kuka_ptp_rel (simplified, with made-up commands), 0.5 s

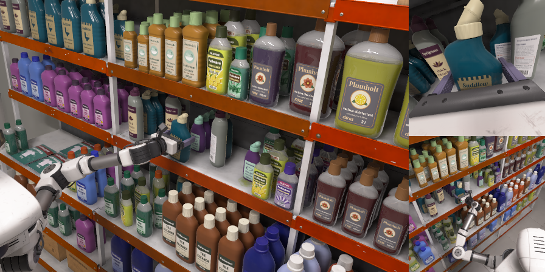R joints -44 94 65 108 157 70 -65, 902 -63 1172, 100 1 -3, 1 -100 -2, 94. Torso joints 514. Base. Camera -141 -950 1829, 72 54 -43, 61 -79 4

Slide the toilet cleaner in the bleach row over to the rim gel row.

PTP_REL {A1 -0.49, A2 -0.56, A3 0.13, A4 0.95, A5 0.74, A6 0.07, A7 -0.40}
GRIP(109.7)
SET_base({forward 0.2, left -0.2, turn_left -0.05})
